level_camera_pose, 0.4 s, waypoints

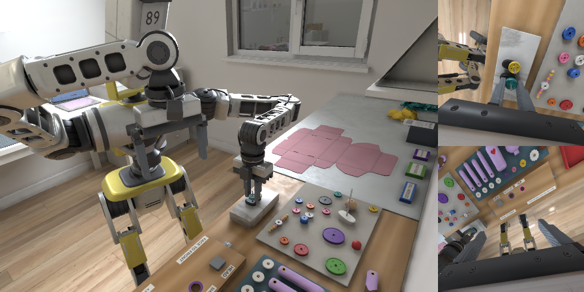R -100 263 463, 0 100 0, -85 0 -53, 110. L 75 520 687, 0 100 0, 77 0 -64, 24. Base. Camera 1369, -3 45 89, 100 6 0
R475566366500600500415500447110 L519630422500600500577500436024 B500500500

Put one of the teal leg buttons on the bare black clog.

L519634422500600500577500436000
